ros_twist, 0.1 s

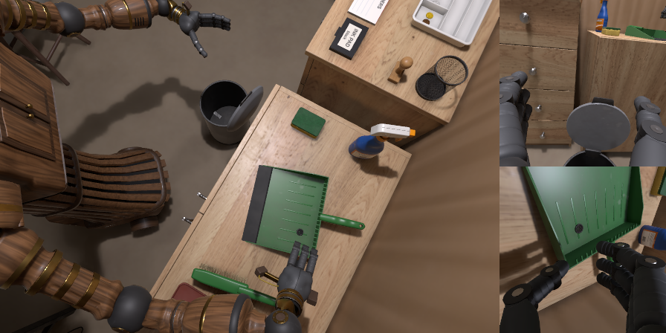R 672 -476 908, 42 42 -80, 45 67 59, 33, tips 0 -27 145, 23 25 146, 0 25 147, -23 25 147. L 612 334 747, 66 -74 -7, -75 -67 1, 126, tips 0 76 145, 23 -74 147, 0 -74 147, -23 -74 147. Camera 567 -364 1740, 4 19 -98, 97 -26 -1

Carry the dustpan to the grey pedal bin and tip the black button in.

right_twist: {linear: {x: -0.024, y: 0.006, z: -0.001}, angular: {x: 0.12, y: 0.00, z: 0.33}}
right_gripper: {position: 0.034}
right_thumb: {thumb_x: 0.000, thumb_y: 0.000, thumb_z: 0.000}
right_index: {index_x: 0.000, index_y: 0.000, index_z: 0.000}
right_middle: {middle_x: 0.000, middle_y: 0.000, middle_z: 0.000}
right_ring: {ring_x: 0.000, ring_y: 0.000, ring_z: 0.000}
left_twist: {linear: {x: 0.000, y: 0.000, z: 0.000}, angular: {x: 0.00, y: 0.00, z: 0.00}}
left_gripper: {position: 0.126}
left_thumb: {thumb_x: 0.000, thumb_y: 0.000, thumb_z: 0.000}
left_index: {index_x: 0.000, index_y: 0.000, index_z: 0.000}
left_middle: {middle_x: 0.000, middle_y: 0.000, middle_z: 0.000}
left_ring: {ring_x: 0.000, ring_y: 0.000, ring_z: 0.000}
